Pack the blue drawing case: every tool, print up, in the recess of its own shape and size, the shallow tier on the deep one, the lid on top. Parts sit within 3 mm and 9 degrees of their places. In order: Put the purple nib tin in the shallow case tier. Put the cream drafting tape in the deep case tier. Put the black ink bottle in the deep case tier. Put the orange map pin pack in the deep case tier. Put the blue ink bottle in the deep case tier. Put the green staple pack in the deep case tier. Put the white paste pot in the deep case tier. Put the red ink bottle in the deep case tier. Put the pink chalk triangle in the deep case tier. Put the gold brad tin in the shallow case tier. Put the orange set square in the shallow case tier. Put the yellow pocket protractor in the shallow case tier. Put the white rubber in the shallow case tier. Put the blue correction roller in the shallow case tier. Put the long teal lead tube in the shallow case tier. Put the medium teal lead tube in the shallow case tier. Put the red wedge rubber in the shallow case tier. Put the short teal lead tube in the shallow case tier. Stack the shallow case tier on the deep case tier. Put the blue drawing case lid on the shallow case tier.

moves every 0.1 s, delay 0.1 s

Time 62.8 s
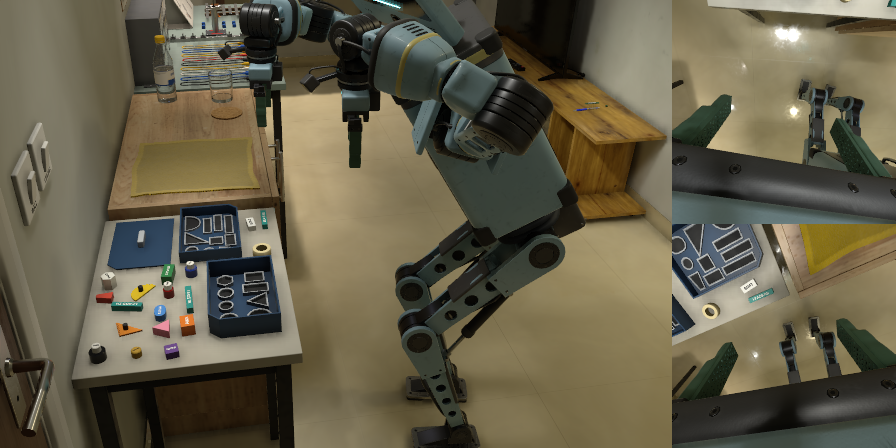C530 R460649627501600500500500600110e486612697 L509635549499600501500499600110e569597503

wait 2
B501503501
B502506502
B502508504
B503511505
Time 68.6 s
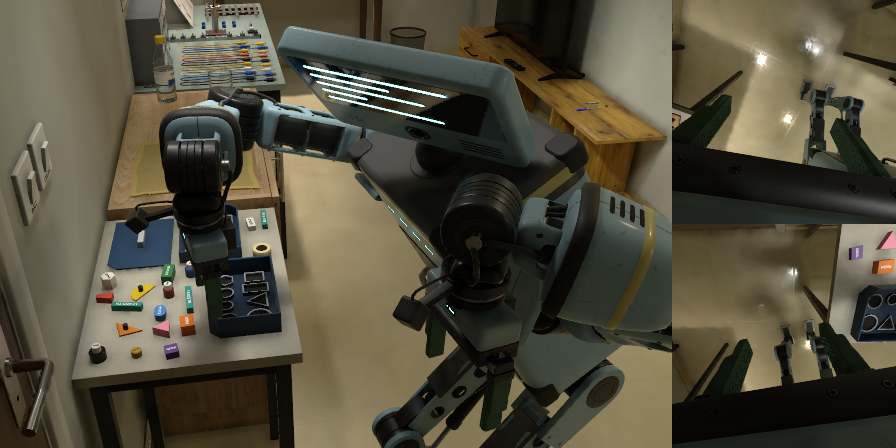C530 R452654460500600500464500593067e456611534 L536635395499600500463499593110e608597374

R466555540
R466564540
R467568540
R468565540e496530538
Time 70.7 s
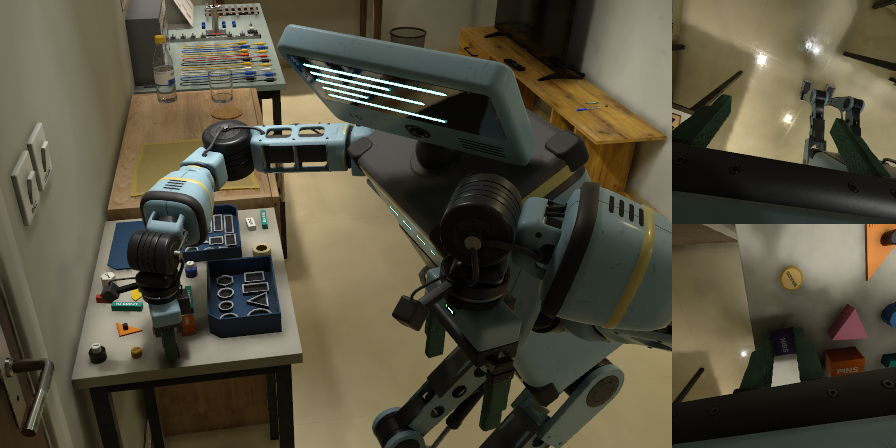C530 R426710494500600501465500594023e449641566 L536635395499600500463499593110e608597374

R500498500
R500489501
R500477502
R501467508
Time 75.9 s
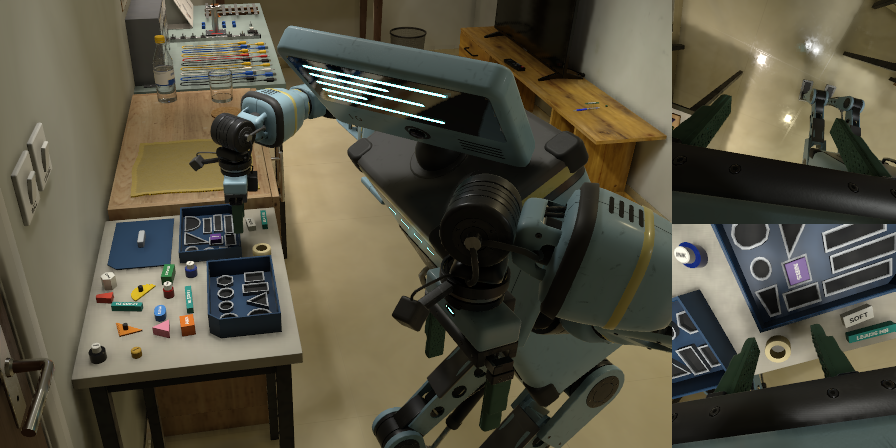C530 R452694580500600500494500600058e502638636 L536635395499600500463499593110e608597374

R523509491500504499500
R510508496500502499500
hold
R501501500
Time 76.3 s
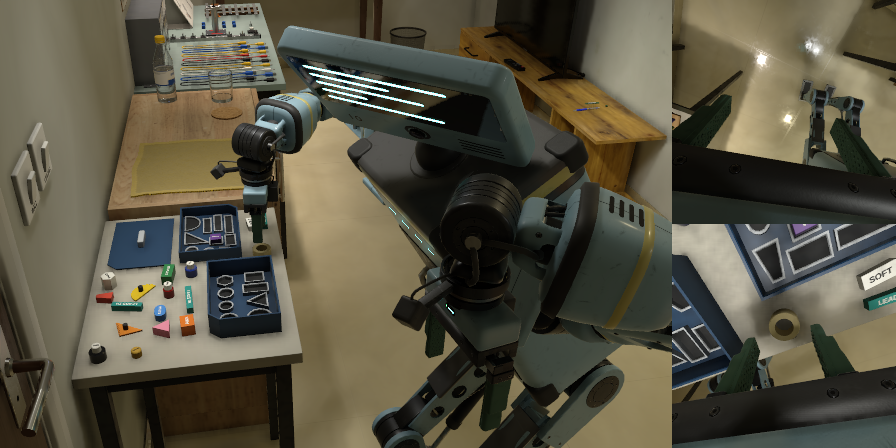C530 R460697576501600500499500600058e506638638 L536635395499600500463499593110e608597374

hold
hold
R500507500500504500500
R500514500499507499500
R500519500
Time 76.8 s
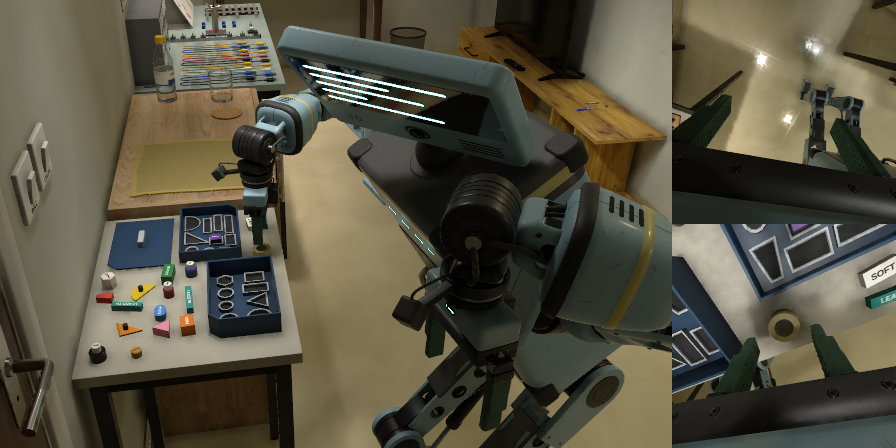C530 R461699576501600500503500600058e506638638 L536635395499600500463499593110e608597374

R500521500
R501518499
R500513500
R500508500
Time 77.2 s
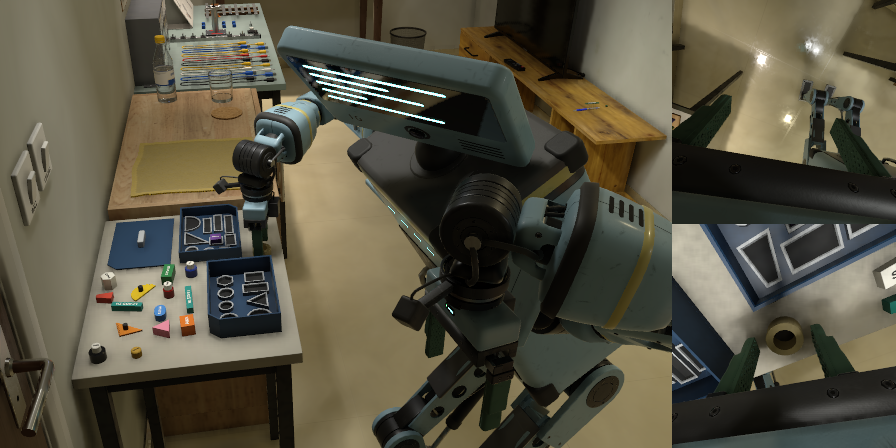C530 R461707576502600499506501600058e505638637 L536635395499600500463499593110e608597374

R500504500500500501460
R500502500500501501460
R500501500500501500460
R500500500500500500490
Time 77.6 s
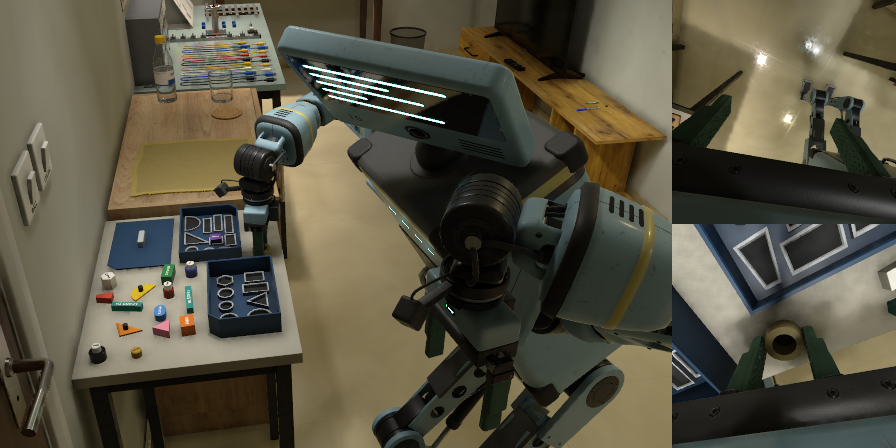C530 R461709576501600499506501600041e505638637 L536635395499600500463499593110e608597374

R500498500500500500490
R500489500500500500490
R500477500
R500466501
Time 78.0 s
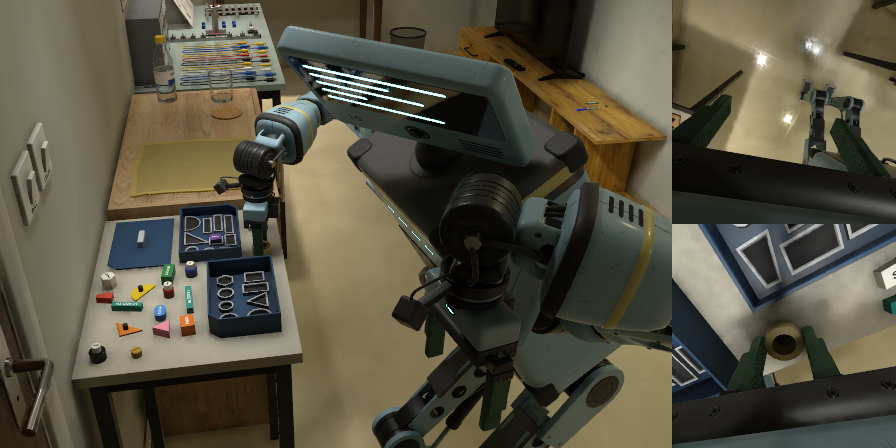C530 R461706576501600499506501600041e505638637 L535635395499600500463499593110e608597374

R501461499e502501500
R501472491500502499500
R501487481500505499500
R502496463500510500500
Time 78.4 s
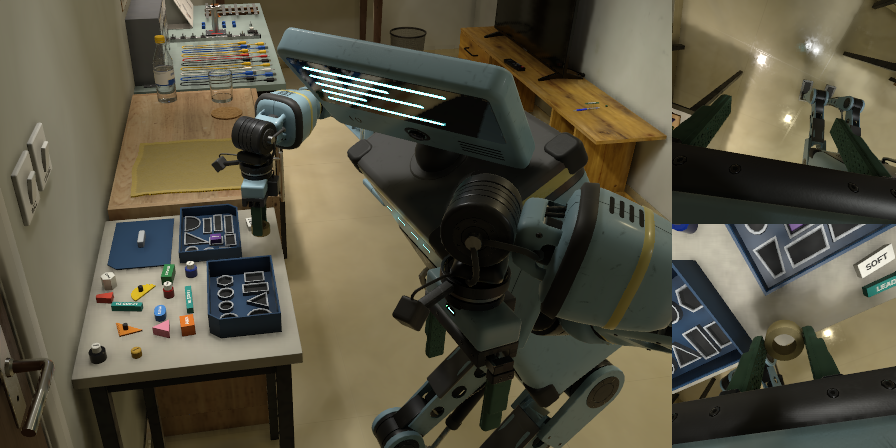C530 R461692574501600499509501600041e506638638 L536635395499600500463499593110e608598374

R503500448500514500500
R504500437500516500500e438492466
R505500433499517500500e437490456
R505500432499518500500e440490448
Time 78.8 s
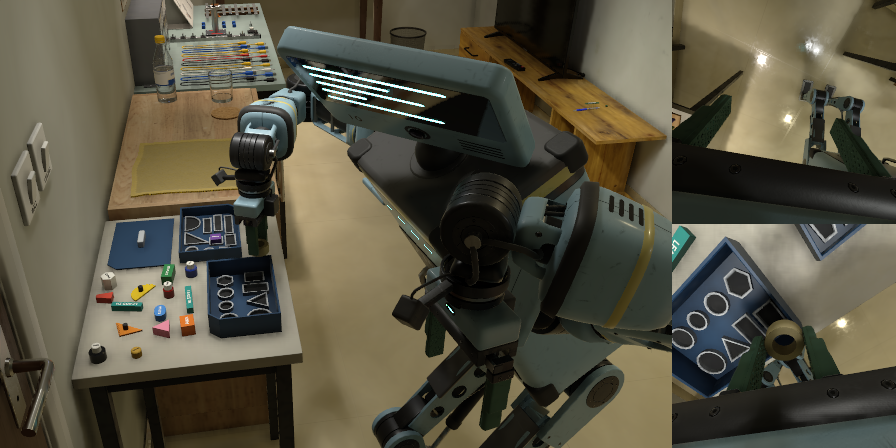C530 R462692551501600500529500596041e485636628 L536634395499600500463500593110e608597374

R506501434499518500500e446494442
R505502439499517500500e456496443
R504506449499514500500e467499449
R502508467499509500500
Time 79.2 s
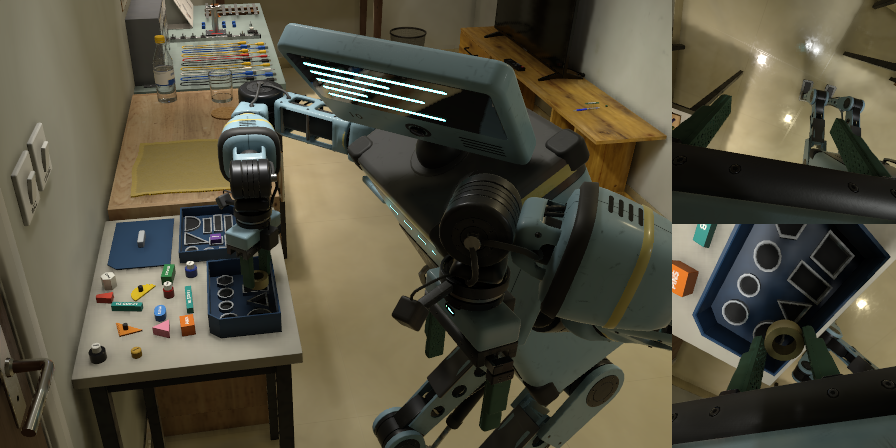C530 R464693524501600500552500585041e462633603 L535635394499600500463500593110e608597374

R502508483500505500500
R500504493
hold
hold
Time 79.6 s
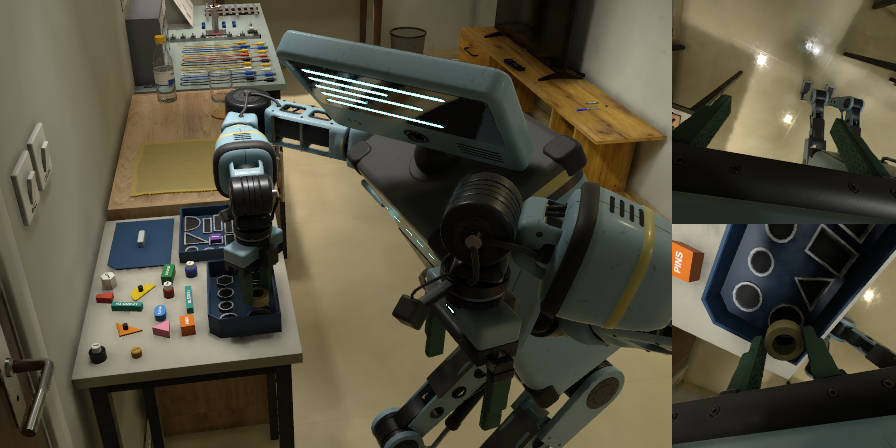C530 R465696517501600500557500582041e456634593 L536634395499600500463499593110e608598375

hold
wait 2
R500507501500506500500
R500514501500512500500
R501517501500514500500
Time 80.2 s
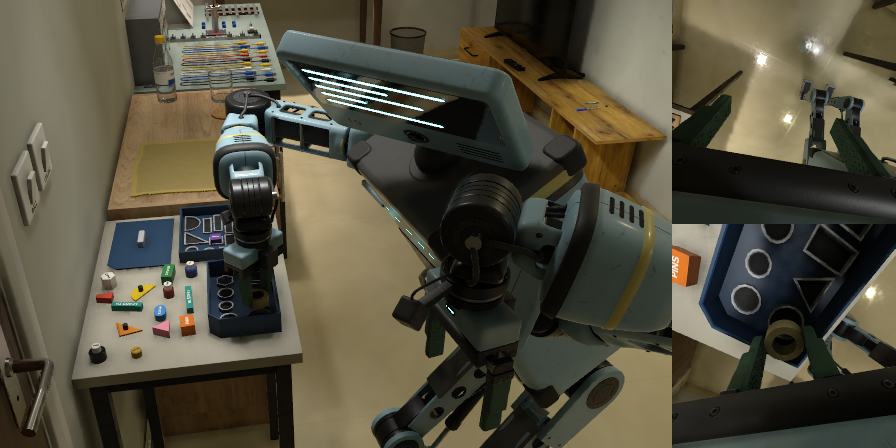C530 R465698517501600500562499578041e456635593 L536635395499600500463499593110e608598374

R501517501500513500500
R500514501500509500500
R500510501500507500500
R500506500500510500500
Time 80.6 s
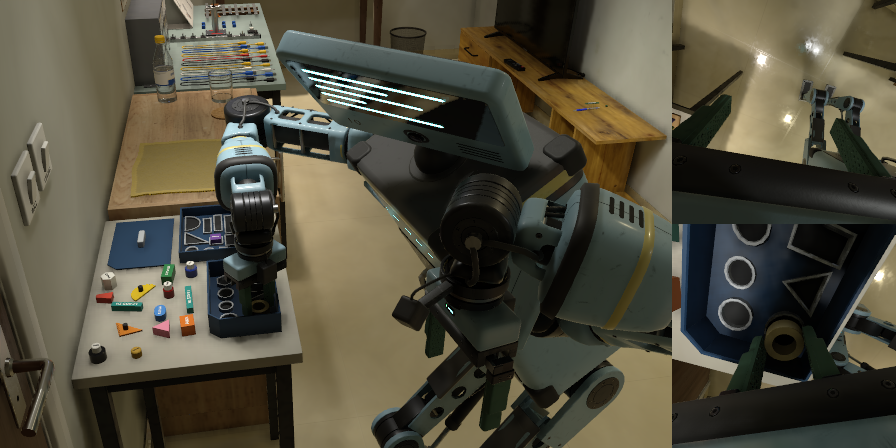C530 R465704518501600500574499567041e456638593 L536635395499600500463499593110e608598374

R500504500500514500500
R500503500500515500500
R500502500500515500500
R499502500500514500500e500499499
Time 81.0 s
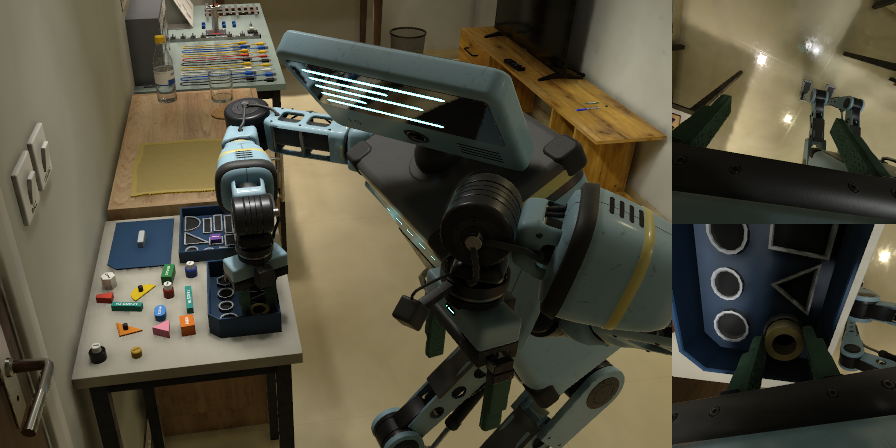C530 R465706518501600500586499551041e456640593 L536635395499600500463499593110e608598374

R499502499500512500500
R499502499500507500500
R499502499500503500500
R500501500
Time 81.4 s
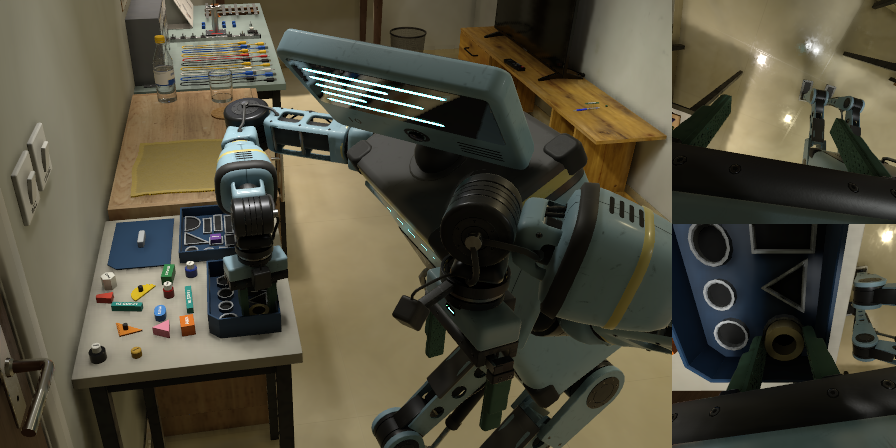C530 R465706518501600501592499538041e456640593 L536635395499600500463499593110e608598374

hold
hold
R500501500
R500502500500500500510
R500502500500500500504
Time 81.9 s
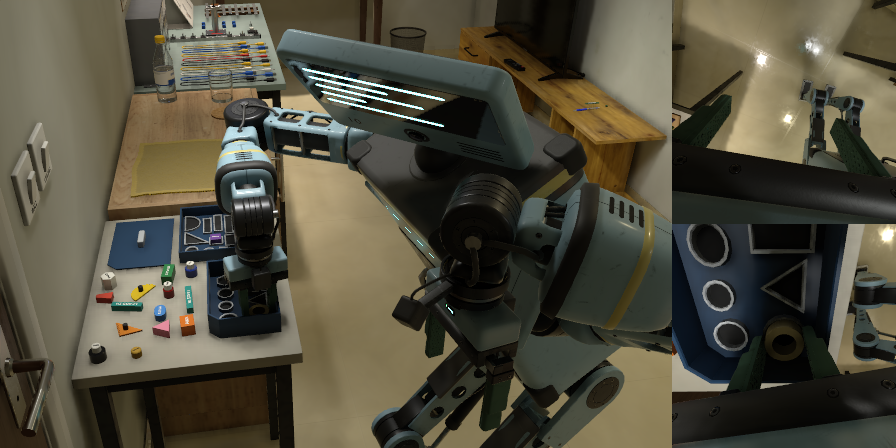C530 R465706518501600500593499538041e456640593 L536635395499600500463499593110e608598374

R500499500
R500489500
R500479500
R500474500
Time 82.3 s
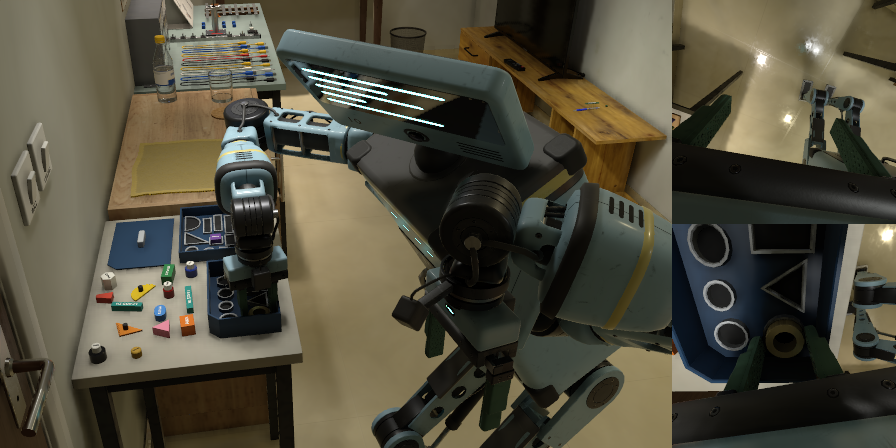C530 R465705518501600501593499538045e456639593 L536635395499600500463499593110e608598374

R499475500500499500500
R492485497501496500500
R482495493502492501487e496492492
R465499487503485502500
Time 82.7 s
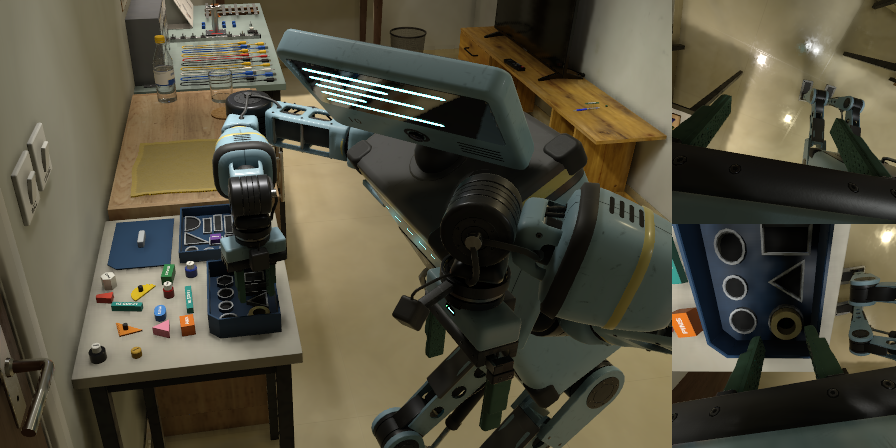C530 R464696517501600501592499540045e456635593 L536635395499600500463499593110e608598374

R449500481504478503500
R440500478505474504500
R436500476505472505500
R434500475505471506500e491496464
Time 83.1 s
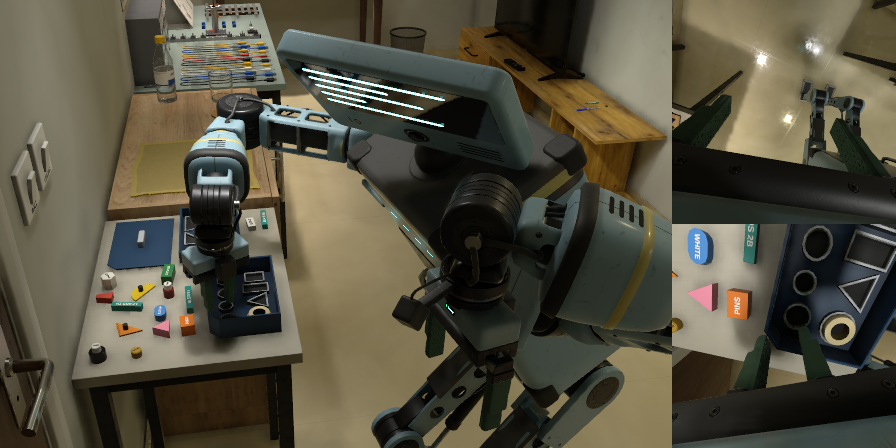C530 R444696510496600506576499565032e452634584 L536635395499600500463499593110e608598374

R434500475504471506500
R433499475503470507500
R435500475502471507500
R441503477501474507500
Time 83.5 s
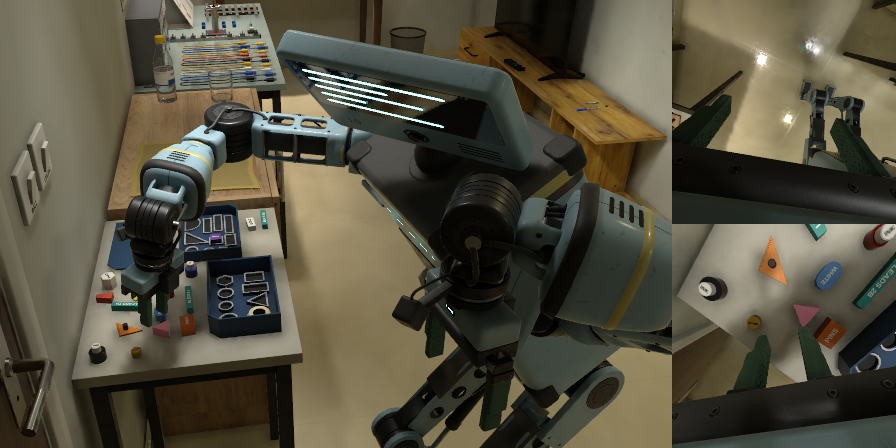C530 R415695500486599508542499591032e449633568 L536635395499600500463499593110e608598374

R451506481501478507500
R467508487501485505500
R482509493500492503500
R493506497
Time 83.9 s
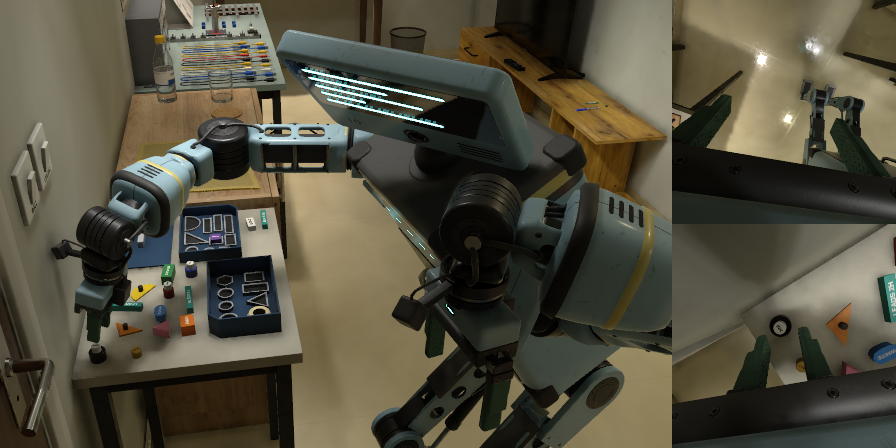C530 R395697492476597503511499599032e448636556 L535635395499600500463499593110e608598374

hold
hold
hold
R500506501500500501500
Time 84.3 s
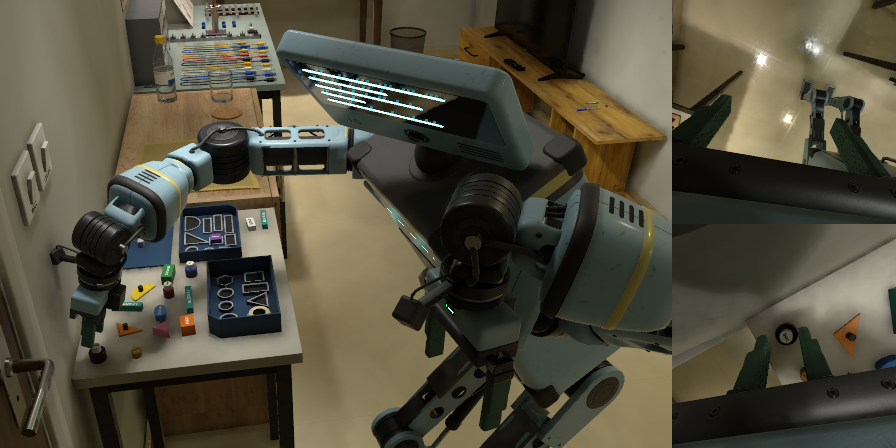C530 R393699491475597502509500600032e448637555 L536635395499600500463499593110e608598374

R500512501500499501500
R500515501
R500513500
R500509500
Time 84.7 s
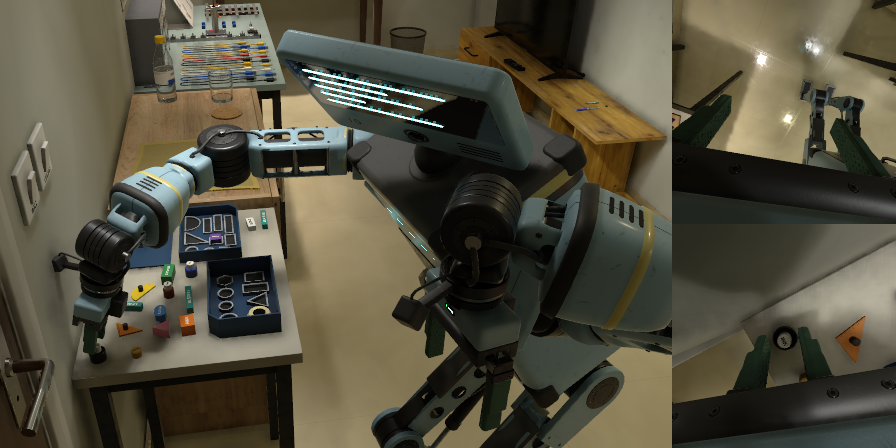C530 R393704492474597502508500600032e448640555 L536635395499600500463499593110e608598374

R500504499500500500468
hold
hold
hold
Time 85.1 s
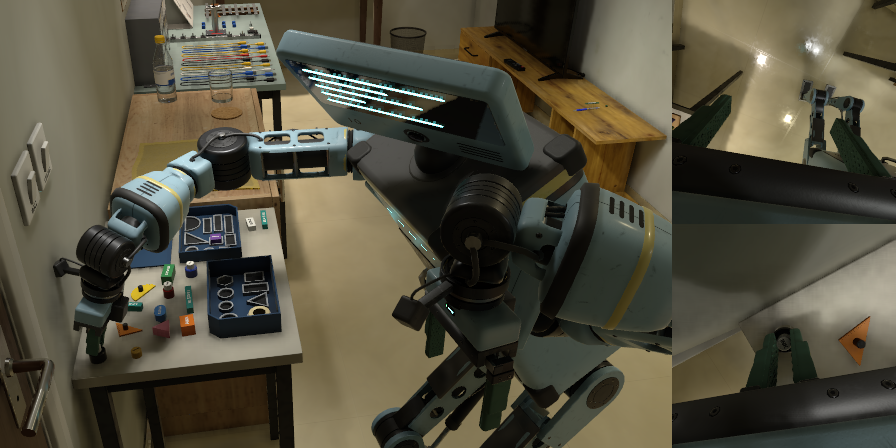C530 R393705492474597502508500600014e448640554 L536635395499600500463499593110e608598374

R500498501
R500489501
R501477501
R508465503
R519461507
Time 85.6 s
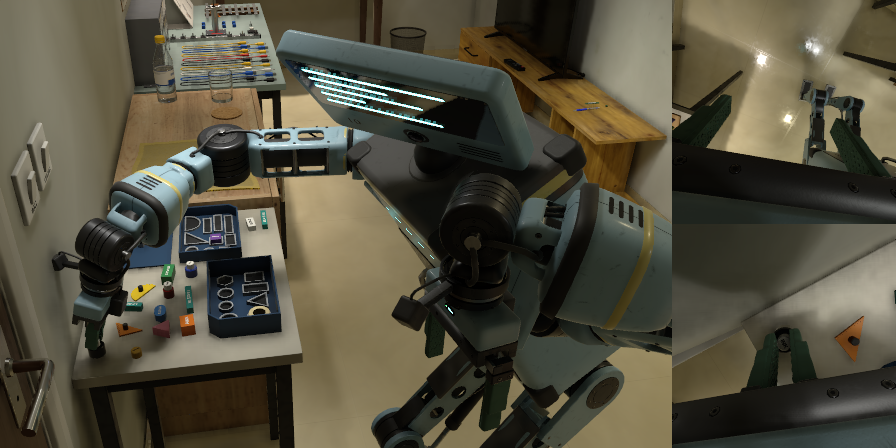C530 R393701492474597502508500600014e448638555 L535635395499600500463499593110e608598374

R534471514e502478530
R547486521
R557497526
R563500528501501499500
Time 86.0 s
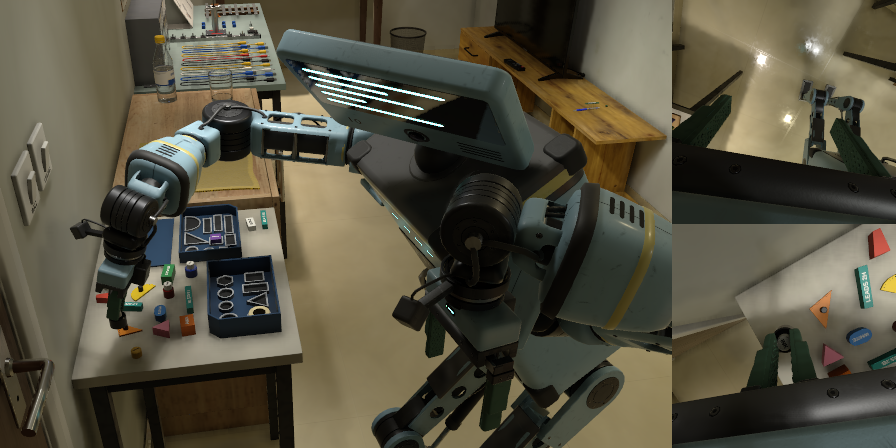C530 R410689499474596502508500600014e450629572 L536635395499600500463499593110e608598374

R565501528
R564501528
R559503526e508498528
R551506522e507499520
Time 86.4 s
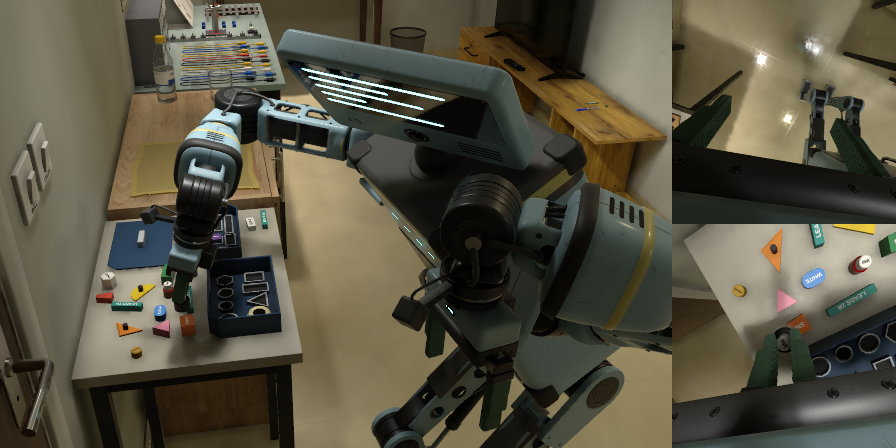C530 R434689509474597503509500600014e452629584 L536635395499600500463499593110e608598374

R535509515e504502512
R518510507
R507507502
R503503501
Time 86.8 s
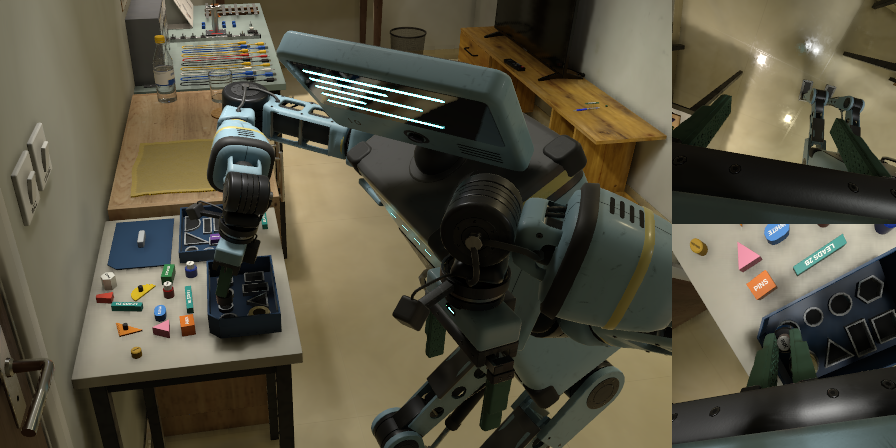C530 R449691515475597503509499600014e455630590 L536635395499600500463499593110e608598375

R501501500
hold
hold
R499505500
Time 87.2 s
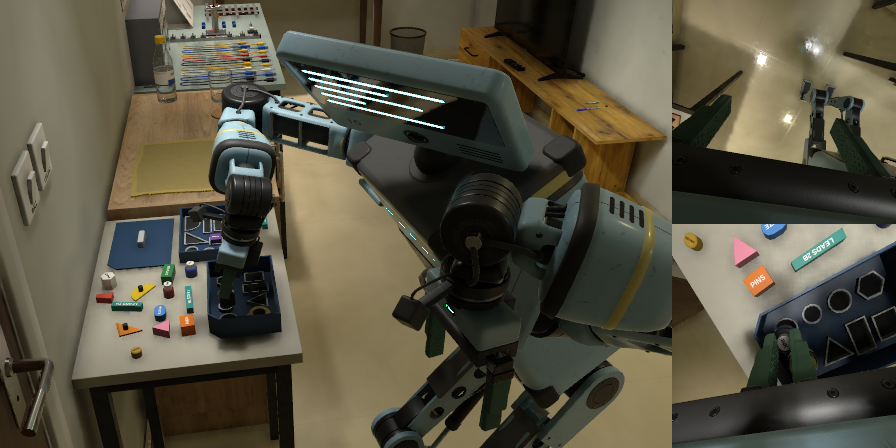C530 R450692516475597503509499600014e454630590 L536635395499600500463499593110e608598375

R499510500
R499515500
R500517500
R500515500
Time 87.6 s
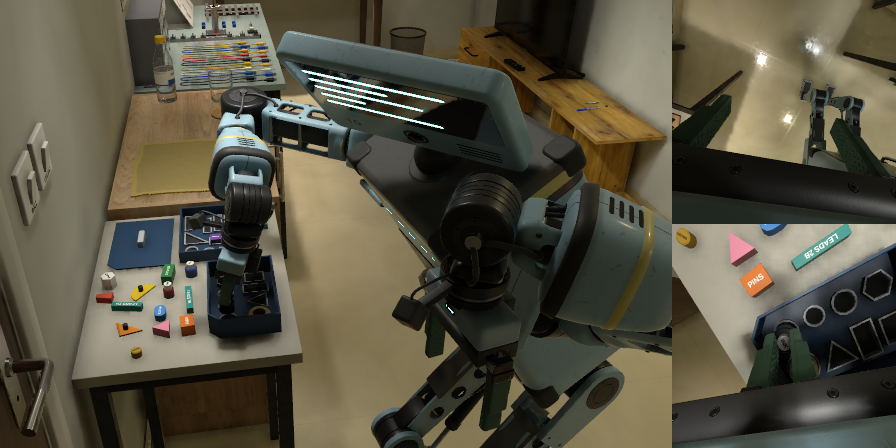C530 R450698516475597503509499600014e454633589 L536635395499600500463499593110e608598375

R500512500499500500500
R501511500
R500512500
R500508500
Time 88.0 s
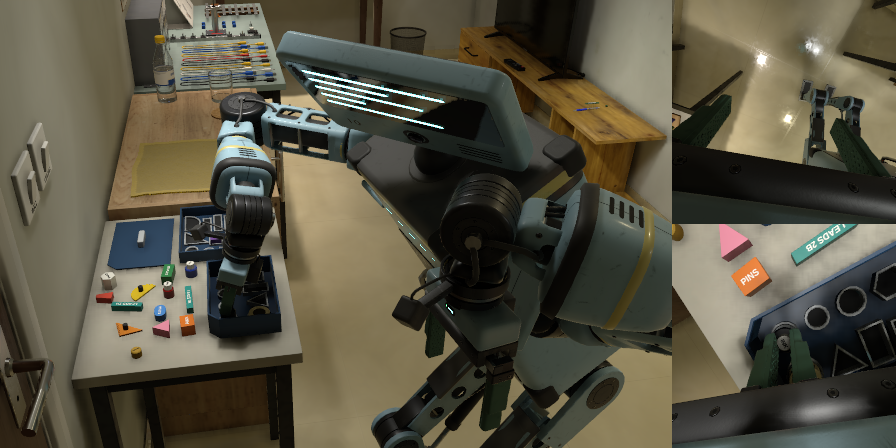C530 R450702516475597502509500600014e454635589 L536635395499600500463499593110e608598375

hold
hold
R500501500500500500510
hold
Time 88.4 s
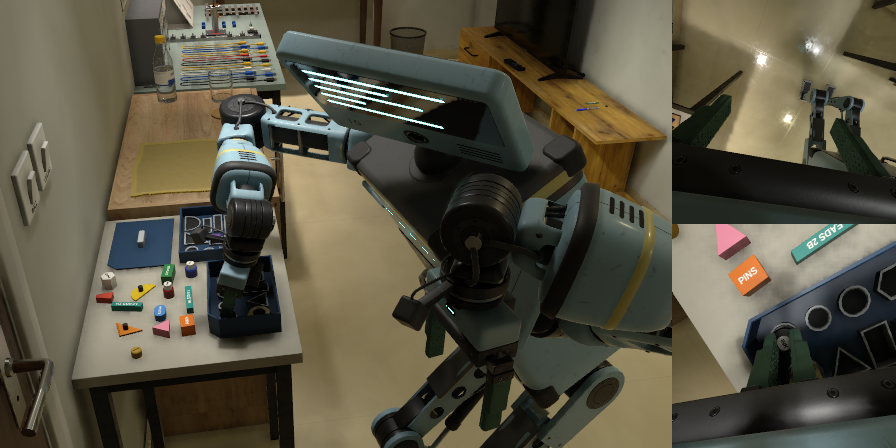C530 R450704516475597503509500600014e454636589 L536635395499600500463499593110e608598375

hold
hold
R500495500
R500485500
R498477499500499499500
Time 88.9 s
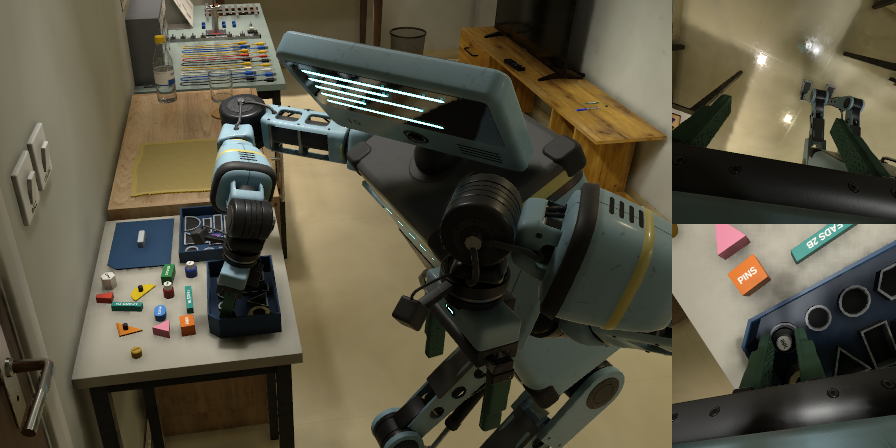C530 R450703516475597503509500600024e454636589 L536635395499600500463499593110e608598375

R493477498500496497500e502486503
R483483496500491493522e502490502
R472492494501485489500e500497499
R466500493501481486500e498501495
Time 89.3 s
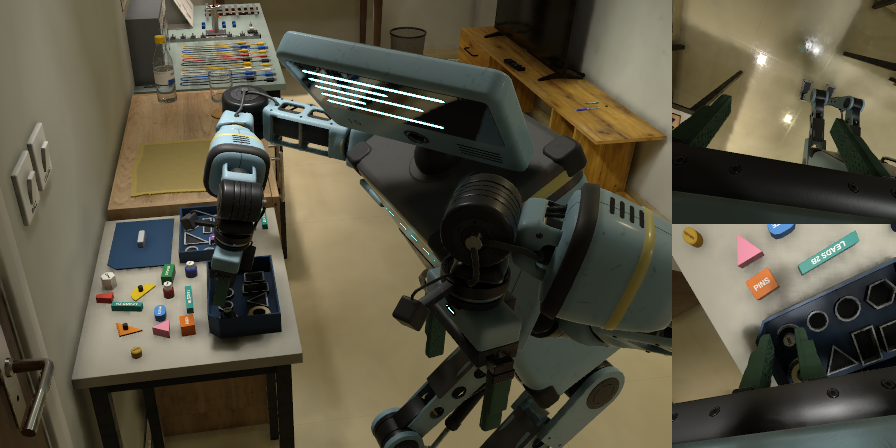C530 R446695515480598501502500600031e455631590 L536635395499600500463499593110e608598375

R466505493502481486500
R472507494502484490500
R484510496501490494500
R492507499501495497500
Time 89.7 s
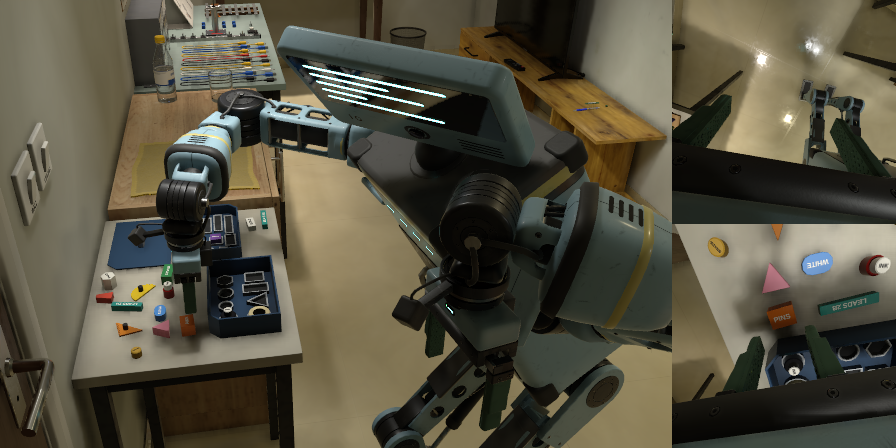C530 R433696512499600500477500597046e453633586 L535635395499600500463499593110e608597374

hold
hold
R500500500
hold
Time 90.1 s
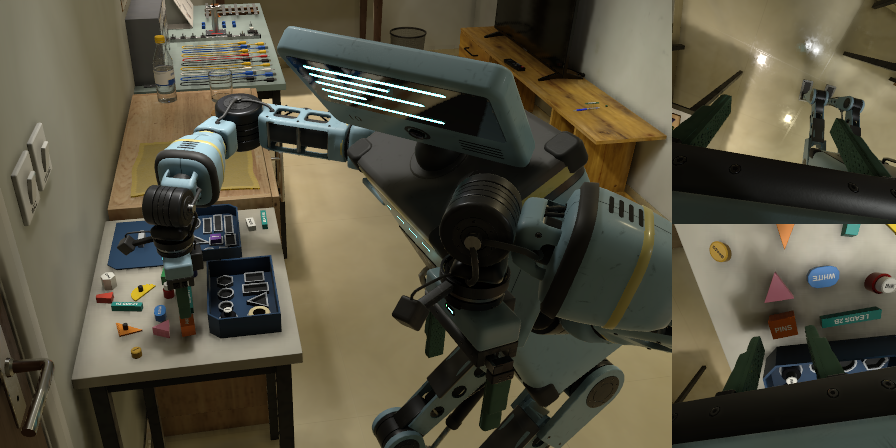C530 R431698512502600501472500596046e452634584 L536635395499600500463499593110e608597374

R500503500
R500508499499501501500
R500514499
R500519499
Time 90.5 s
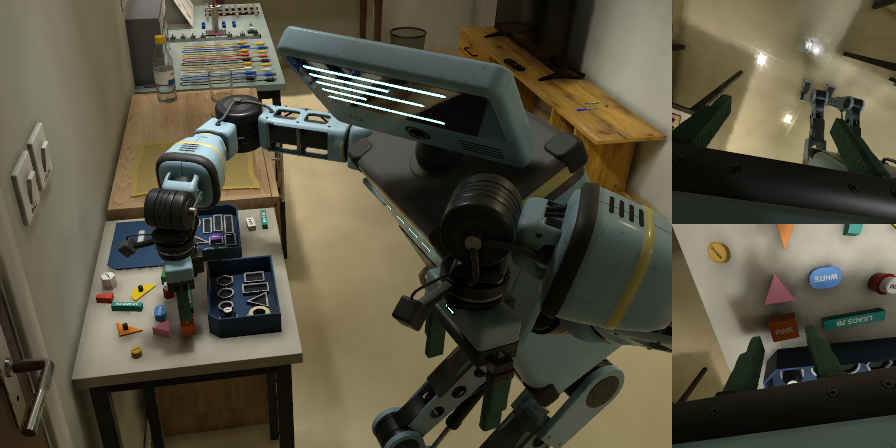C530 R431700511501600500473500596046e452635584 L536635395499600500463499593110e608597374

R500520500
R500516500
R500511500
R500506500
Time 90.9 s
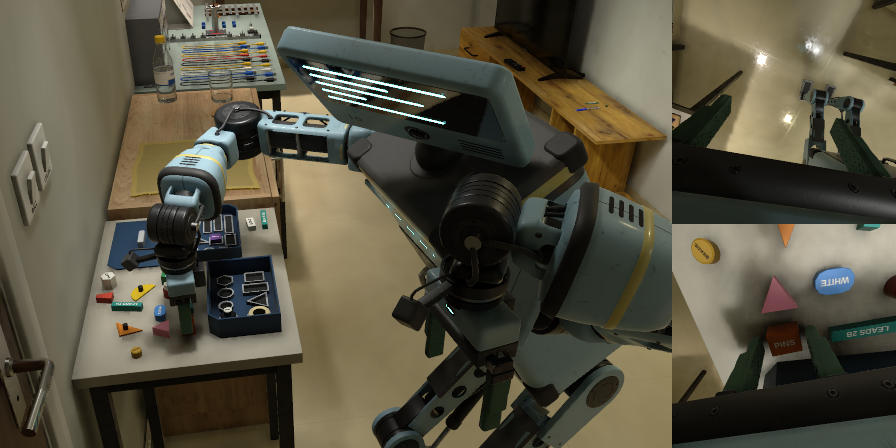C530 R431708511501600500473500596046e452638584 L536635395499600500463499593110e608597374

R500502500500500500460
R500501500500500500460
R500500500500500500462
hold
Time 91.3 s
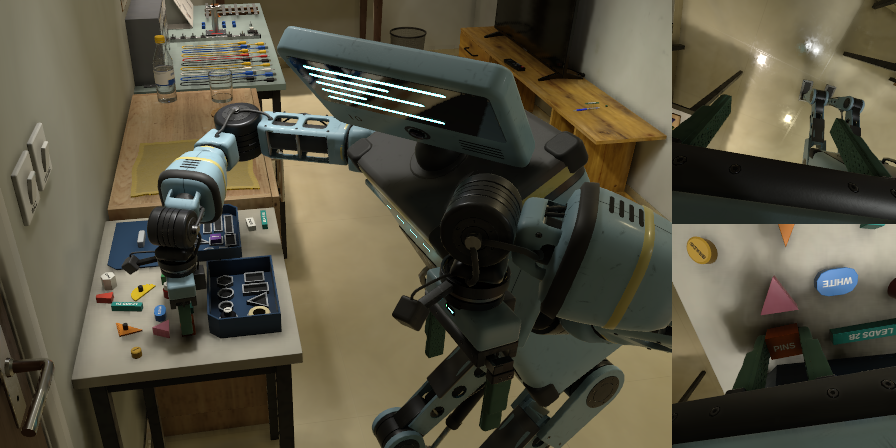C530 R431708511501600500473500596033e452639584 L536635395499600500463499593110e608597374

R500495500
R500485500
R500472500
R500462501
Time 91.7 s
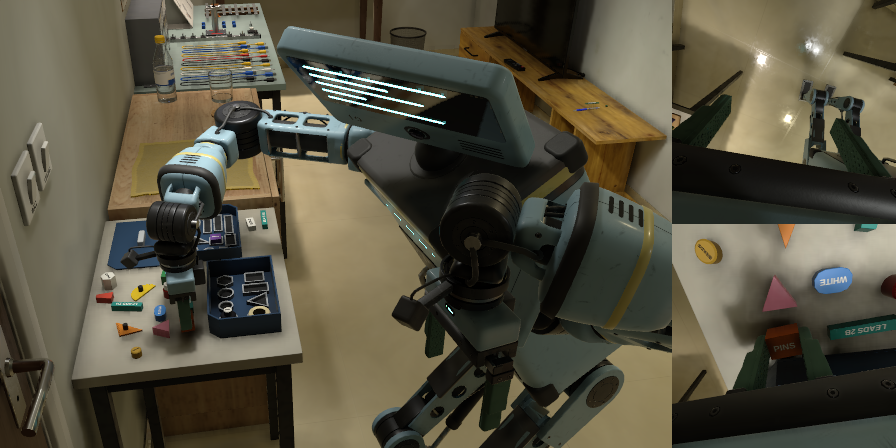C530 R431704511501600500473500596033e452638584 L535635395499600500463499593110e608597374

R502464503500502500500e502482504
R505478506500507500500
R510491513500517500500
R516498523500528500500
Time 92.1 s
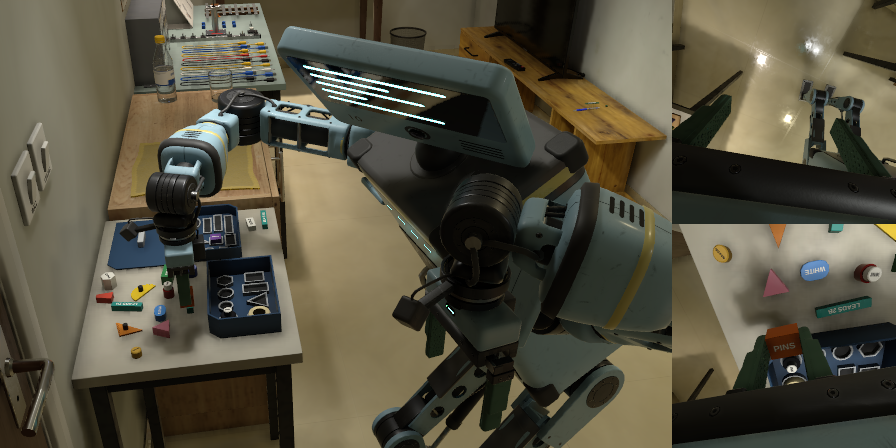C530 R432692513500600500481500598033e453632586 L536635394499600500463499593110e608597374

R521500531500537500500
R524500535500542499500e518498537
R525500536500544499500
R526501536500544499500
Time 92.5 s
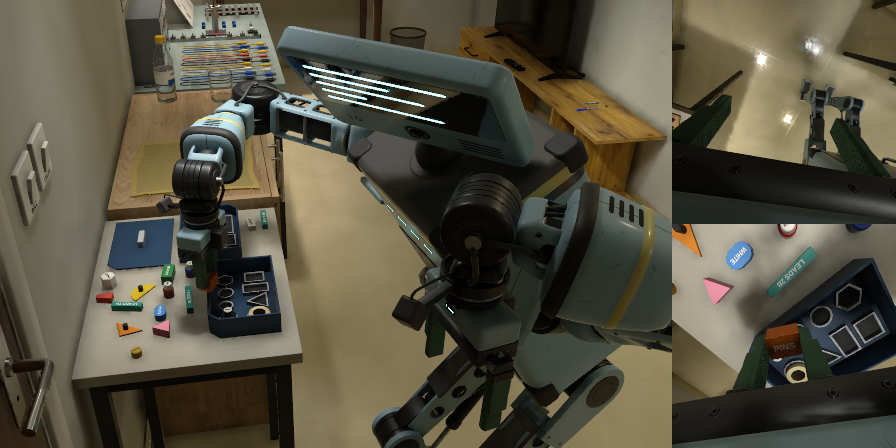C530 R441692526500600500536500593033e459631599 L536635395499600500463499593110e608597374

R526501536500544499500
R526500537500545500500
R524501535500543500500
R522504530500538499500
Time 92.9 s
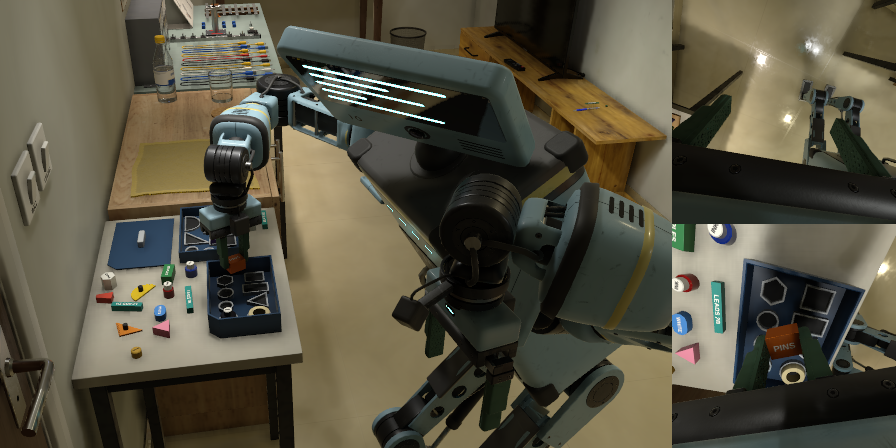C530 R453692542500600500586500552033e470633614 L536635395499600500463499593110e608597374

R516507523500529499500
R510509514500518500500
R505508506500508500500
hold
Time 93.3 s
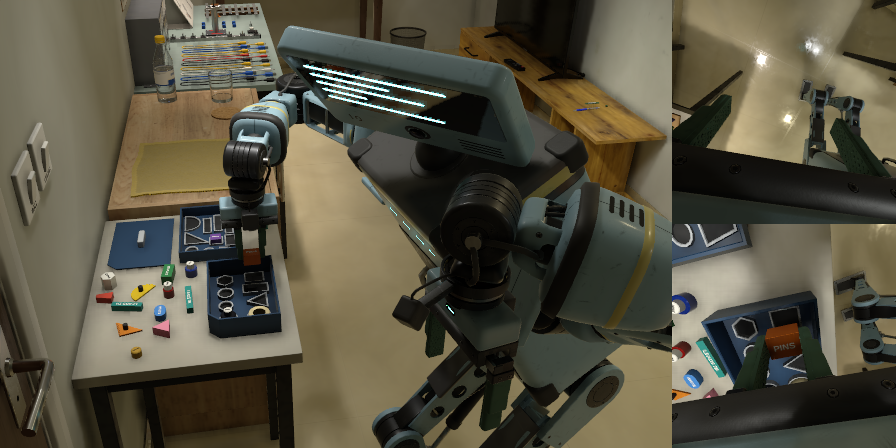C530 R459695550501600500598499517033e480636624 L536635395499600500463499593110e608597374

hold
R500500500
hold
R500502501
R500507501
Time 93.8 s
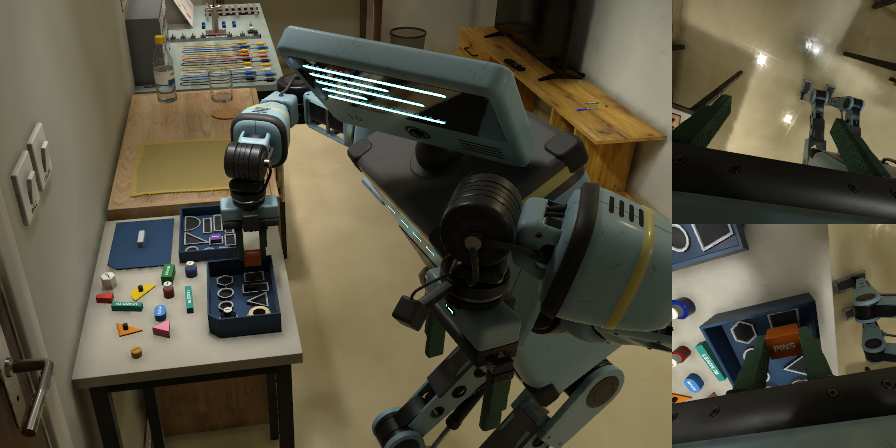C530 R459695551501600500599499517033e480636624 L536635395499600500463499593110e608597374

R500513501
R500517501
R500516500
R500513500
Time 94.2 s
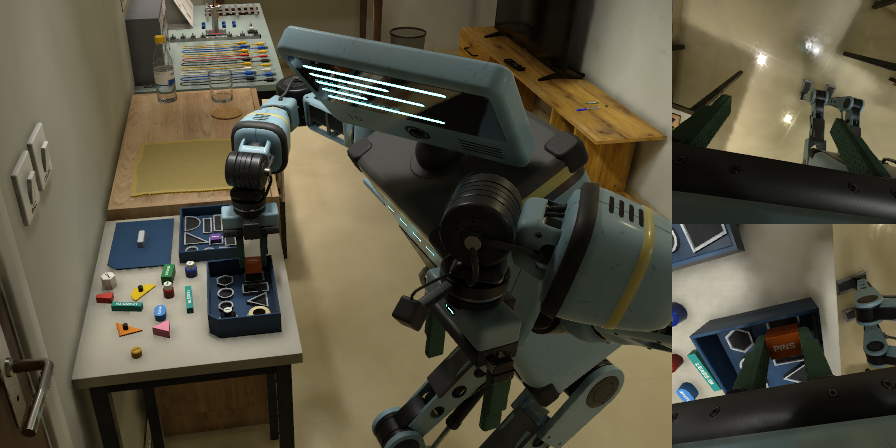C530 R459701551501600500599499517033e481637624 L536635395499600500463499593110e608597374

R500511500e498500498
R500512500e498499498
R500510500
hold
